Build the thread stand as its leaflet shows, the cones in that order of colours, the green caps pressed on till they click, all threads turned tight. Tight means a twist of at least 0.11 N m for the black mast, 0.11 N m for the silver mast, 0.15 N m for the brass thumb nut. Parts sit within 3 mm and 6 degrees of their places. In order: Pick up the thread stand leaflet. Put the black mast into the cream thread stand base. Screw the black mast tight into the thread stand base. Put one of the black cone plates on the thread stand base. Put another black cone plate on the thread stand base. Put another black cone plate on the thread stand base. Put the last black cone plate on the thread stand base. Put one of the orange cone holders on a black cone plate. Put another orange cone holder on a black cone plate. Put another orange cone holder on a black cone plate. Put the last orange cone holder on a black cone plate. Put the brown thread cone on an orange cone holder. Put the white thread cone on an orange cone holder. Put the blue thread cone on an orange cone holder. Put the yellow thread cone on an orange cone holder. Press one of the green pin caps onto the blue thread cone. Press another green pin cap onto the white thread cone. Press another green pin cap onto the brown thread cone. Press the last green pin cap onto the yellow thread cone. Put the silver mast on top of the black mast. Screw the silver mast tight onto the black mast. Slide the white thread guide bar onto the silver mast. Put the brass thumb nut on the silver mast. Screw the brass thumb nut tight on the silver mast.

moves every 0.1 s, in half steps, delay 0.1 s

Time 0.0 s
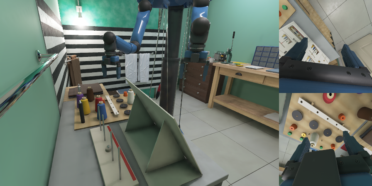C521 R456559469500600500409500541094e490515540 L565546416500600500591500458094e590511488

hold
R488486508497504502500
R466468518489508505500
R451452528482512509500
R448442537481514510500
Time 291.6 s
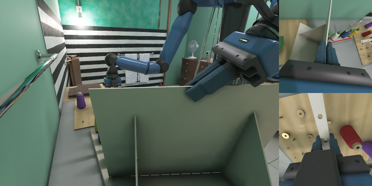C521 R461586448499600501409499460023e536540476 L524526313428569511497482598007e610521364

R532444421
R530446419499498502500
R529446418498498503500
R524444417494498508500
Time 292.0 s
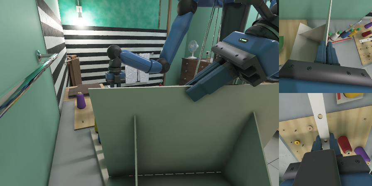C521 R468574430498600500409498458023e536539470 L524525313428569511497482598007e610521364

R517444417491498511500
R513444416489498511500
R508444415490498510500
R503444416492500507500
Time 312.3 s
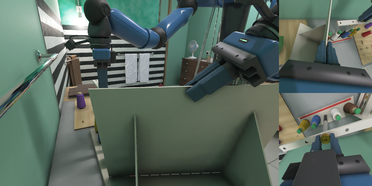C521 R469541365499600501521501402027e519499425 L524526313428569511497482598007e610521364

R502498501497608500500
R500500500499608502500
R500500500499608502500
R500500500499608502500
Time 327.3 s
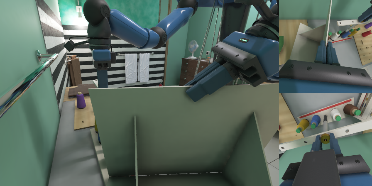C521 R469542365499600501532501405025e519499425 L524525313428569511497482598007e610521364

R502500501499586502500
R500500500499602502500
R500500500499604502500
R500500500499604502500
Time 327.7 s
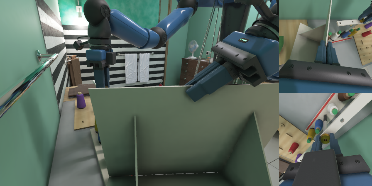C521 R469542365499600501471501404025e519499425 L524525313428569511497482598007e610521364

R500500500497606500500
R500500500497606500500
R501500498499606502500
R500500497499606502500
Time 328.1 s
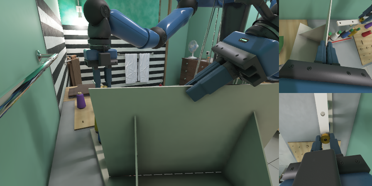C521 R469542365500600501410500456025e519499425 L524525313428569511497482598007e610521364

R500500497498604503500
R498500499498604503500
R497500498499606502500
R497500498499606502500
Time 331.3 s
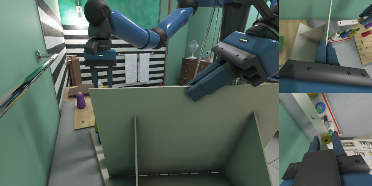C521 R469542365499600500599501516036e519500426 L524526313428569511497482598007e610521364

R464458566489500517500
R457466581483498522500
R455472589484498523500
R454476591487500523500
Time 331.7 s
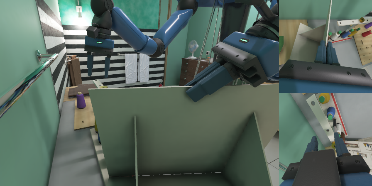C521 R460533380485598490597517516054e519510435 L524526313428569511497482598007e610521364

R454480591491500518500
R456484592495500516500
R456488592497502513500
R457490591498502509500
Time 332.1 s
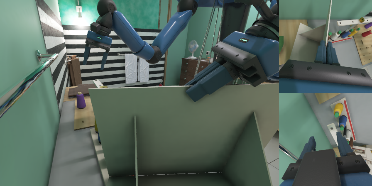C521 R450529401471594483594531514060e519520448 L524525313428569511497482598007e610521364

R460492583497500508500
R468494569497500508500
R482496542
hold
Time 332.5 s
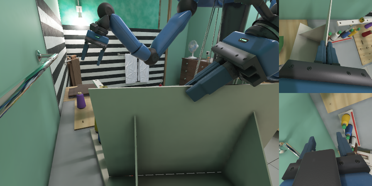C521 R442527418466592481592537513060e516524458 L524525313428569511497482598007e610521364

hold
hold
hold
hold
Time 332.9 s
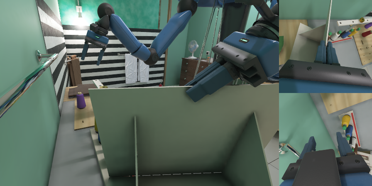C521 R442527418466592481592537513060e516524459 L524526313428569511497482598007e610521364

L529500495497504500500
L560502489497510500500
L580504492497512500500
L585504505497514500500
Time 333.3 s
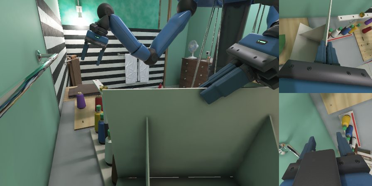C521 R441527418466592481592537513060e516524459 L532526312428569513502483599007e613522363

L573504537498514499500
L551504568500512500500
L530504588502512501500
L516504594501512498500
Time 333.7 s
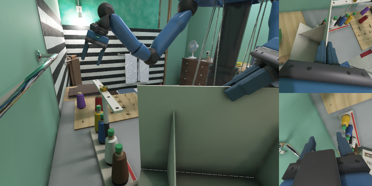C521 R442527417466592482592537513060e516524458 L547528321430569519511484598007e621529367

L496504593501514498500
L478504592503514500500
L473506593503514500500
L474504591502516501500
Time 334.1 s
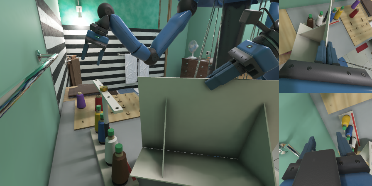C521 R442527418466592481592537513060e516524459 L545529342433569526521483596007e622535377

L476504593502516501500
L476504593501516498500
L476504593503516500500
L478504592502516501500
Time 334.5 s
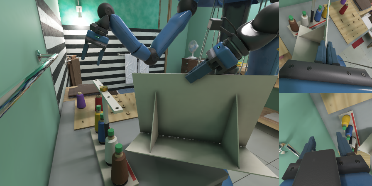C521 R442527418466592481592537513060e516524458 L539530362437569535532482593007e621538386

L480504586500514500500
L485502577501514498500
L492500562501512498500
L495500545500508500500
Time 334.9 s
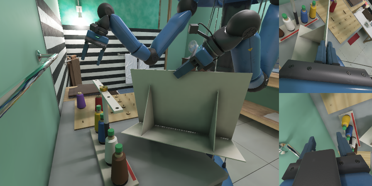C521 R442527418466592481592537513060e516524459 L534531381441569542542482589007e620540393

L497500523
L499500507
hold
hold
hold
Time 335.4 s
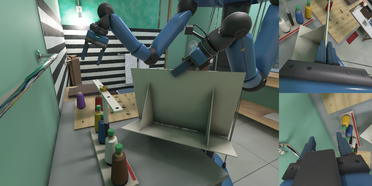C521 R442527418466592481592537513060e516524459 L534532385442569543544482588007e620540395

hold
hold
hold
L500498500
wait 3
B500503497
B502512488
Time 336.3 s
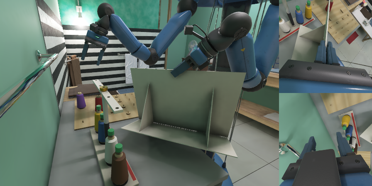C521 R442527418466592481592537513060e516524459 L534532385442569543544482588007e620540395

B505524477
B509536466
B511546457
B513554449
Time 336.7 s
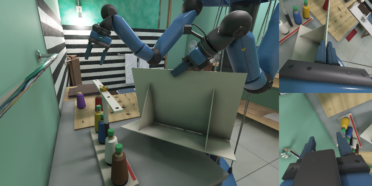C521 R445528424464592484593537505060e522524458 L534532384446569548551482584007e621540387

B514558445
L500498500 B515559443
B514557445
B513553449
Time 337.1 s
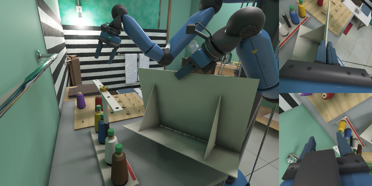C521 R455527430462592491592537489060e535524452 L536532376455569557565482574007e622540366

B511546455
B509536464
B506525475
B502513488
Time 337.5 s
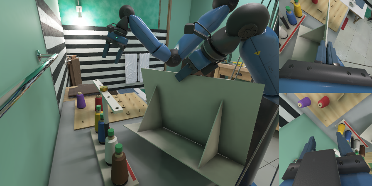C521 R462527435461592496590537478060e546524446 L535532370462568562574482565007e619540349

hold
hold
hold
hold
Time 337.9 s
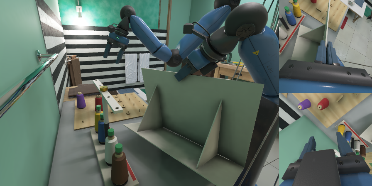C521 R463527437461592496590537476060e547524445 L535532372463569562575482564007e619540347

hold
hold
hold
hold
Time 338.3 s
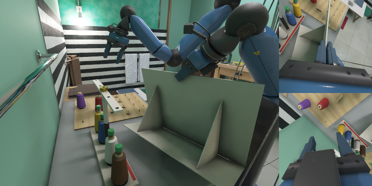C521 R463527436461592496590537477060e547524445 L535532371463569563575482564007e619540347

hold
L499498502
L490500506504506495500
L480504511510512488500
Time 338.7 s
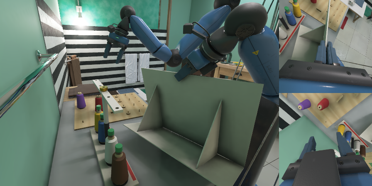C521 R463527437461592496590537476060e547524445 L535532371464569563575481564007e619540347

L470508517513516485500
L463510521513520483500
L457512528512520480500
L454514531509520482500
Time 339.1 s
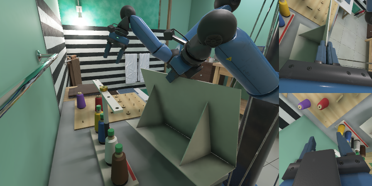C521 R463527436461592496590537477060e547524445 L527534375482565573580466550007e609535345

L454514531508518486500
L460512526506516487500
L467510520503512488500
L475508514502508492500
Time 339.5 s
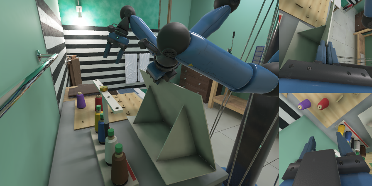C521 R463527436461592496590537476060e547524445 L517538382501562578581454536007e594526346

L483516508501504496500
L491526502
L489526495
L482522489
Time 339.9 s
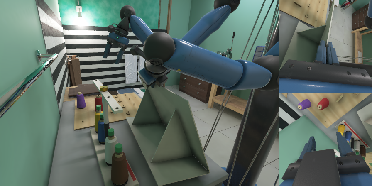C521 R463527436461592496590537476060e547524445 L514543383504561579581451533007e589522346

L477516487
L474514489
L474514489
L474512489
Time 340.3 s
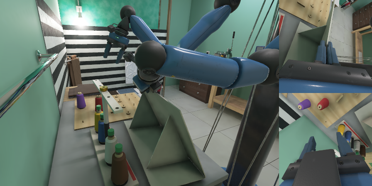C521 R463527436461592496590537476060e547524445 L508547381505561579581451533007e585517345

L474512489
L476512489
L486508492
hold
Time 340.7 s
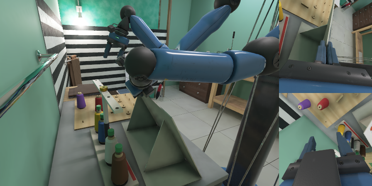C521 R463527436461592496590537476060e547524445 L503550379505560580580450533007e580510343

hold
hold
L500498500498498501500
L500500500499500502533
hold
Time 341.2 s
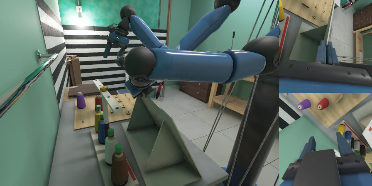C521 R463527436461592496590537476060e547524445 L503550379504561579580451533007e579510343

hold
L500500500498498499500
hold
hold
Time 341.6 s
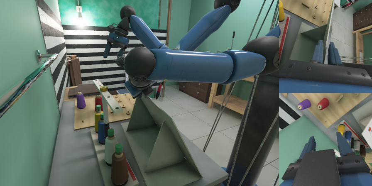C521 R463527436461592496590537476060e547524445 L503550378504561579580451533026e579510343

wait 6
L500498500
hold
hold
hold
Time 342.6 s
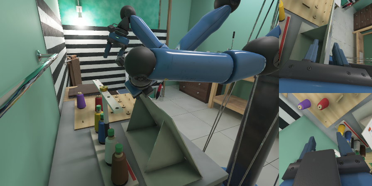C521 R463527436461592496590537476060e547524445 L503550378504561579580451534040e579510343

L489478495
L478454490
L480444482499500504500
L492448477498500508500
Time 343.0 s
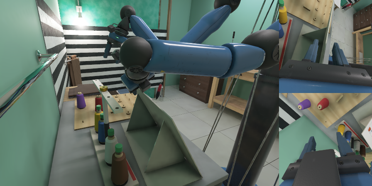C521 R463527436461592496590537476060e547524445 L500543377504561579581451534040e577506342

L514462471494500515500
L540480468492500521500
L554488463491500525500
L566488458490500530500
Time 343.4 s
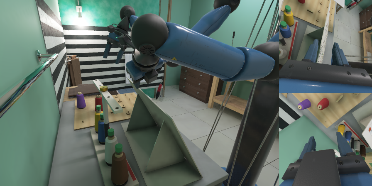C521 R463527436461592496590537476060e547524445 L504536370495565576586464536040e582513340

L574486450488502534500
L577486447486502536500
L575486448487502534500
L569486453490502530500
